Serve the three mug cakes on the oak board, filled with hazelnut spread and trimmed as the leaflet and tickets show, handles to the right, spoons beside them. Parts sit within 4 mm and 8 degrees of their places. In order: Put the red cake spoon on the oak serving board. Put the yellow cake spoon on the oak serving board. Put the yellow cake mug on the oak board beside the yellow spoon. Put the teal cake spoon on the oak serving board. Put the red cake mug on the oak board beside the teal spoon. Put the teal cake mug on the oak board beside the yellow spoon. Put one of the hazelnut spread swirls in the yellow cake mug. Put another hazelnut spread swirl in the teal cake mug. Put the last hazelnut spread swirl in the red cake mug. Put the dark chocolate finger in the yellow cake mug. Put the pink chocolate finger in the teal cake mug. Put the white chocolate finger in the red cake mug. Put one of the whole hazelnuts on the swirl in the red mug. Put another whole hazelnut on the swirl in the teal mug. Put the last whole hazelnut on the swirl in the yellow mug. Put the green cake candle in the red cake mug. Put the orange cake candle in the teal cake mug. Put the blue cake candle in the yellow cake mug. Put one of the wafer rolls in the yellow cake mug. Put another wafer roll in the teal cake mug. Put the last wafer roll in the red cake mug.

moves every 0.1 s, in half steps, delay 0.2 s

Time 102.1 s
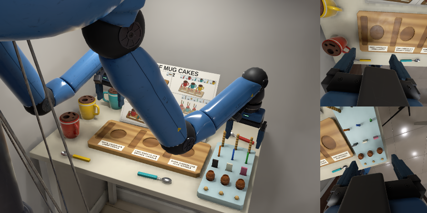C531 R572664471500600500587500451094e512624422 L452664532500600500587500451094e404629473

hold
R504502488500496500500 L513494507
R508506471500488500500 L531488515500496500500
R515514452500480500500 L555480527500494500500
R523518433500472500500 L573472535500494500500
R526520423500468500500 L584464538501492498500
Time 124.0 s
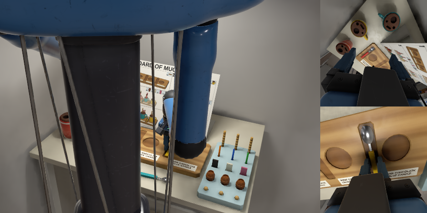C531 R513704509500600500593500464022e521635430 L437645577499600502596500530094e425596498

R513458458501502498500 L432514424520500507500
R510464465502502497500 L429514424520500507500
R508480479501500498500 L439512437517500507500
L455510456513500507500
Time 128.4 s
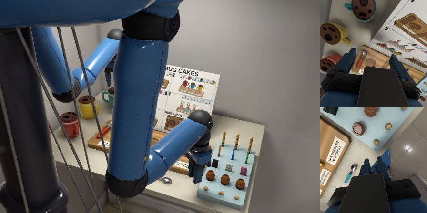C531 R533693455502600501544500410022e482633391 L455666571502599513600499493094e419630495

L403542519490472500500
L404540520490472500500
L408538518493472500500
L428532515496478499500
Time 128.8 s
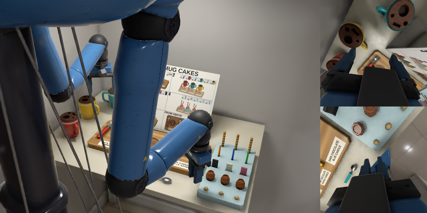C531 R533693455502600501544500410022e482633391 L434675575500600506599499515094e413631496

L449522510496486499500
L474508506497492500500
L493502503
L500500500
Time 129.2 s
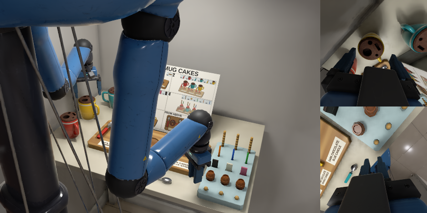C531 R532693455502600501544500410022e482633391 L417683579500600500595499531094e409630499

hold
hold
hold
L498518499
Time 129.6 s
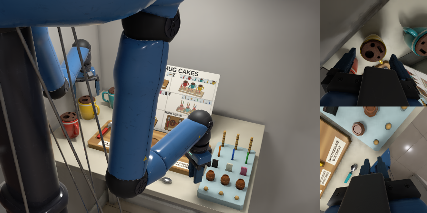C531 R533693455502600501544500410022e482633391 L416683579500600500595500532094e408630500

L500536497
L500544497
L500544500
L500542500
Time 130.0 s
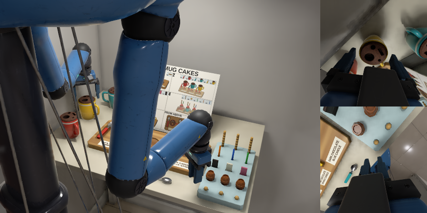C531 R533693455502600501544500410022e482633391 L416688579500600500595500532094e408630499

L500536500
L500520500
hold
hold
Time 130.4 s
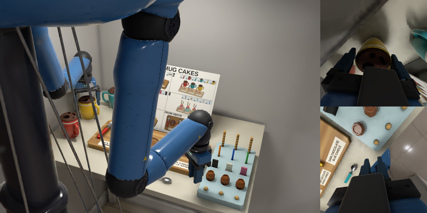C531 R533693455502600501544500410022e482633391 L416697579500600500595500532094e408630500

hold
hold
L500500500500500500481
hold
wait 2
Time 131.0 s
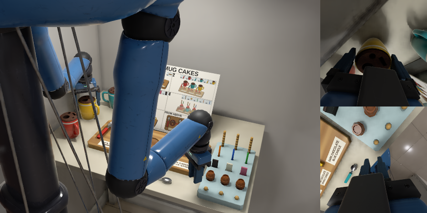C531 R533693455502600501544500410022e482633391 L416697579500600500595500532094e408630500

hold
hold
L502490497
L506474495
L521462488500498500500
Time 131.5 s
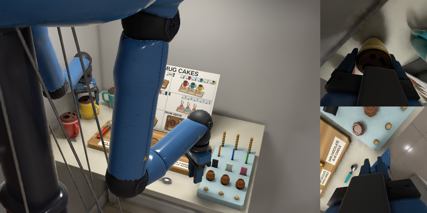C531 R533693455502600501544500410022e482633391 L416697579500600500595500532082e408630500

L543460474
L566466459500498500500
L582474448500496500500
L588480445500496500500
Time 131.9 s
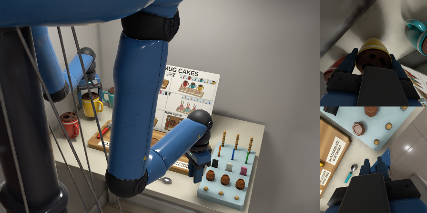C531 R532693455502600501544500410022e482633391 L423690575500600500594500533082e409631496

L591486442498496499500
L591488442498496499500
L590490444500496500500
L591492445501496498500
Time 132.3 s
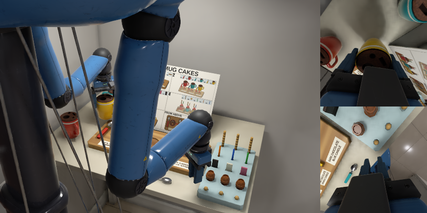C531 R533693455502600501544500410022e482633391 L443686562500600500593500536082e413633489

L591494442500496497500
L591494442498496499500
L592494443500496500500
L592496443500496500500
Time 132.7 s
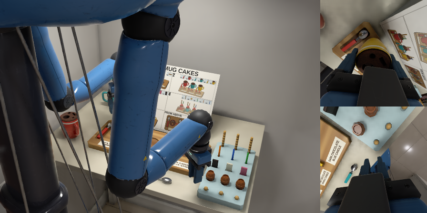C531 R533693455502600501544500410022e482633391 L463685550500600500592500539082e416633485

L592496443498496499500
L594494444
L594492444500496497500
L592492443
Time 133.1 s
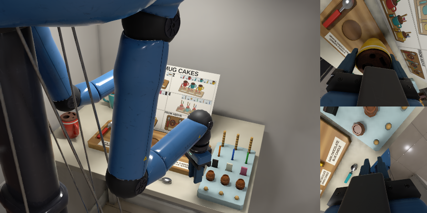C531 R533693455502600501544500410022e482633391 L483685537499600500591501542082e423632484

L592494443500496500500
L592494443500496500500
L592496443498496499500
L591502445500496497500
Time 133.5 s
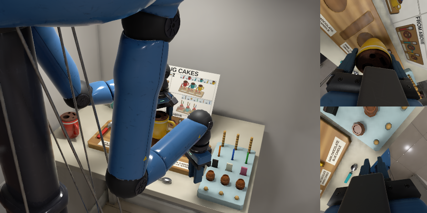C531 R533693455502600501544500410022e482633391 L503684525499600500589501545082e433630485

L590510446501496498500
L578516453
L557518465498498499500
L534514480
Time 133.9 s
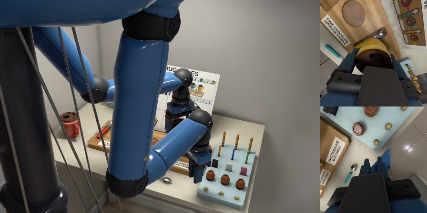C531 R533693455502600501544500410022e482633391 L523686512499600500588500547082e447624484

L513504492
L503496500501500498500
L497496500
hold
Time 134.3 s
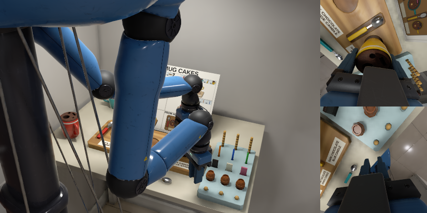C531 R533693455502600501544500410022e482633391 L530689509500600500588500548082e454620484

L500502500
L500510503
L500514503
L499512502
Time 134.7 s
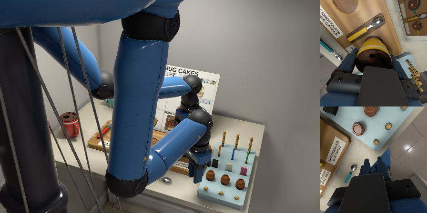C531 R533693455502600501544500410022e482633391 L529689509500600500588500548082e454620484

L497510500
L498508499
L500504500
hold
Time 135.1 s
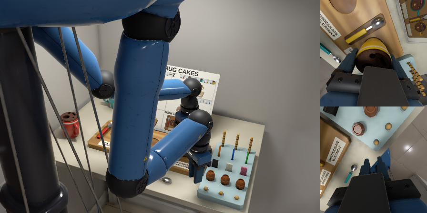C531 R533693455502600501544500410022e482633391 L529693509500600500588500548082e454619484

hold
hold
L500500500500500500511
hold
hold
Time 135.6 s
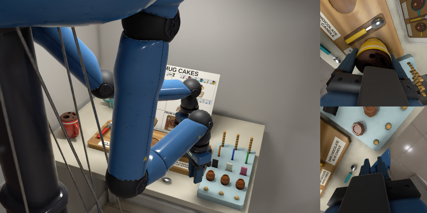C531 R533693455502600501544500410022e482633391 L529693509500600500588500548082e455619484

hold
L500492500
L498478499
L498464499
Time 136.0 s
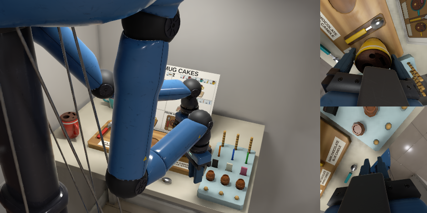C531 R533693455502600501544500410022e482633391 L529693509500600500588500548093e455619484

L498454499
L500452500
L500460500
L500476500
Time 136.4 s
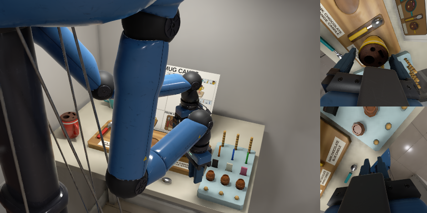C531 R533693455502600501544500410022e482633391 L529685509500600500588500548093e453620484

L500490500
hold
hold
hold
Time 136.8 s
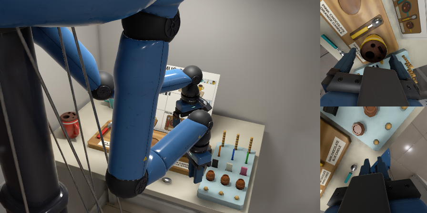C531 R533693455502600501544500410022e482633391 L529680509500600500588500548093e453620484

L496496495500510500460
L491492491500518500460
L485490487500526500460
L481490482500534500500
L480492480500536500460
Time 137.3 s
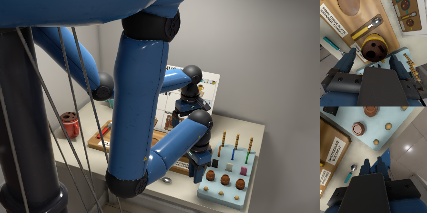C531 R533693455502600501544500410022e482633391 L528679508500600500591500542093e452621483

L477494481502536501463
L478498482502536501500
L480502480500536500500
L480504480500536500500
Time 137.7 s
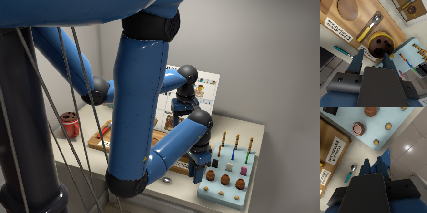C531 R533693455502600501544500410022e482633391 L524677504500600501599499516053e447624481

L477506481499536502500
L478508482500534500500
L478510482500534500500
L478512482500536500500
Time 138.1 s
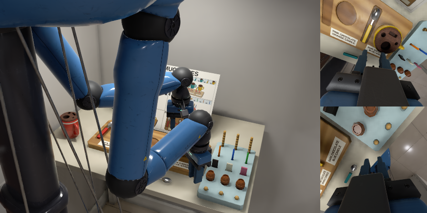C531 R533693455502600501544500410022e482633391 L519678500500600501599500488028e442627478

L478514482500536500500
L478518482500536500500
L480518483500536500500
L480520483500536500500
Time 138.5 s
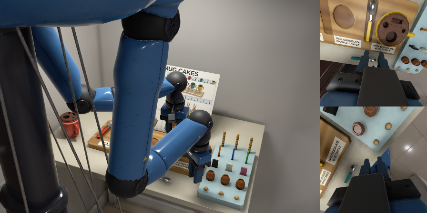C531 R533693455502600501544500410022e482633391 L514681496501600501592500462027e437629476

L480520483500536500500
L477520484500536500500
L480520483500534500500
L480522483500534500500
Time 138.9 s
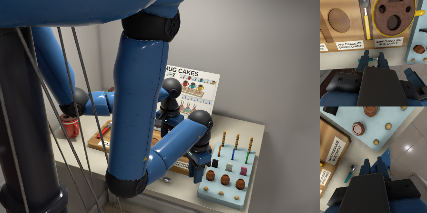C531 R533693455502600501544500410022e482633391 L510685492501600501578500438027e432631474

L480520483500536500500
L478520482500536500500
L481520482500536500500
L481520482499536502500
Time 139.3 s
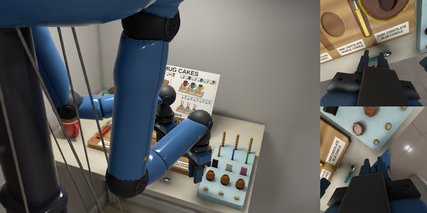C531 R533693455502600501544500410022e482633391 L505690489501600500558500419027e426633472

L481518482500536500500
L481518482500534500500
L481518479500534500500
L481518479500536500500
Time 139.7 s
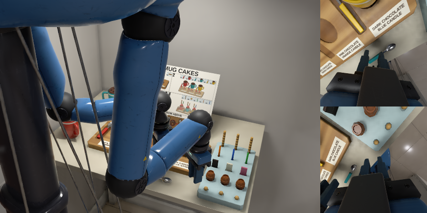C531 R533693455502600501544500410022e482633391 L501695484501600500533500406027e422634471

L482520480500536500500
L484520481500536500500
L481520482500536500500
L483522486500536500500
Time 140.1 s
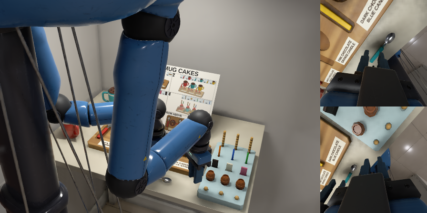C531 R533693455502600501544500410022e482633391 L497699480501600500507500400027e418635470

L487522488500534500500
L490518490500526500500
L493514493500518503500
L497508498500510500500
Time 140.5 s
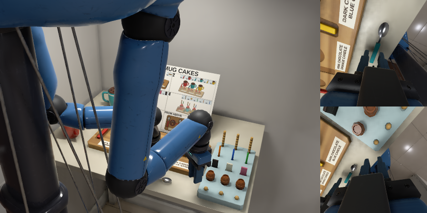C531 R533693455502600501544500410022e482633391 L494704477501600500479500402027e414635469

L500500500500504500500
hold
hold
L500510500
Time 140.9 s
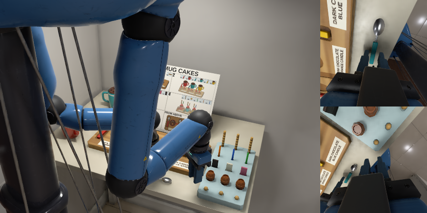C531 R533693455502600501544500410022e482633391 L493706476500600500470500404027e414635469

L500520500
L500522500
L500518500
L500510500
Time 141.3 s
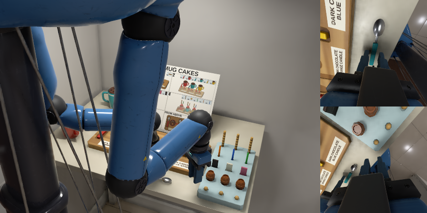C531 R533693455502600501544500410022e482633391 L493708476500600500470500404027e415635469

hold
hold
L500500500500500500482
hold
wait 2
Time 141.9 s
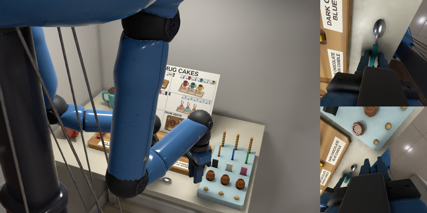C531 R533693455502600501544500410022e482633391 L493710476500600500470500404027e415635469

hold
hold
L500496500500498500500
L499480502500496500500
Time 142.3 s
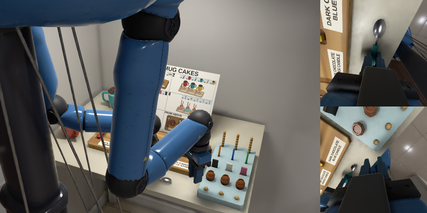C531 R533693455502600501544500410022e482633391 L493710476500600500470500404013e415635469

L495464507500494500500
L491462516500486500500
L489470526500476500500
L487478532500468500500
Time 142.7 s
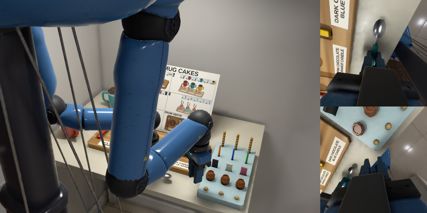C531 R533693455502600501544500410022e482633391 L492705477500600500475500403013e414635469

L485484538500464500500
L483486542500464500500
L483488542500462500500
L485490541502462501500
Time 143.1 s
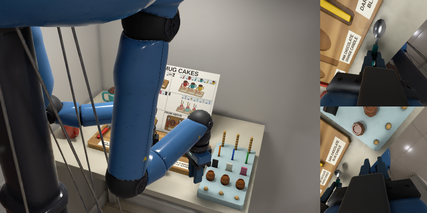C531 R533693455502600501544500410022e482633391 L489700485500600499499499400013e411635469

L487494542502464501500
L487496542500464500500
L487498542500462500500
L487500542502462501500
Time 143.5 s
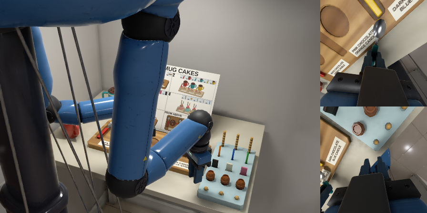C531 R533693455502600501544500410022e482633391 L486699494500600500527500404013e410635469

L487502542502464501500
L488502541500464500500
L488502541500462500500
L488504541500462500500
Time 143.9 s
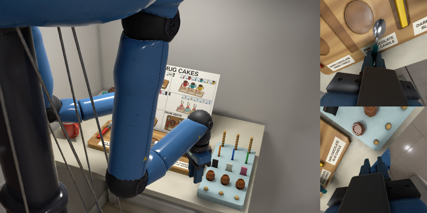C531 R533693455502600501544500410022e482633391 L483699503500600500554500416013e410635470

L487504542500464500500
L485502541502464501500
L486502540502464501500
L488504541500464500500
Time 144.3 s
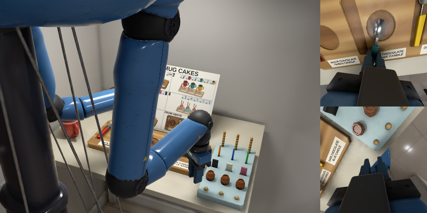C531 R533693455502600501544500410022e482633391 L480700513500600499576499434013e412635472

L488506541500464500500
L491506533503470500500
L494506523503480500500
L497502510500490500500
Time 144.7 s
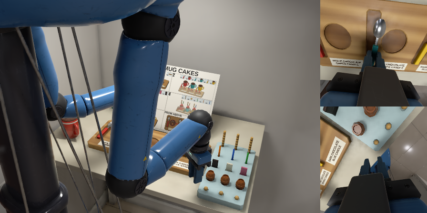C531 R533693455502600501544500410022e482633391 L477701521500600499591500458013e413635474

hold
hold
hold
hold
L498510499
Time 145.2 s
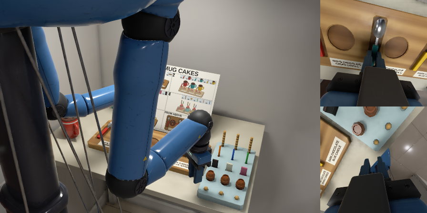C531 R533693455502600501544500410022e482633391 L477701523500600500593500464013e414635475

L498520499
L500518500
L502512501
L500508500
